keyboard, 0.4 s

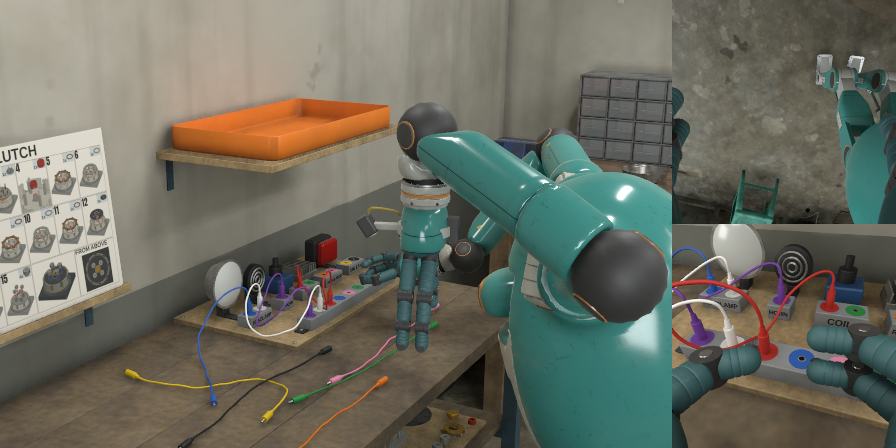R 54 647 1962, -94 24 23, 23 -4 97, 27, tips 0 -23 129, 12 22 131, -12 21 130. L 108 427 1120, 0 100 0, 25 0 97, 126, tips 0 75 145, 12 -74 147, -12 -74 147. Base. Camera 752, 0 26 96, 100 0 0

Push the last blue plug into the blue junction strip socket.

R> d10 r8 s9 k5 e21 l9 middle 0 0 1
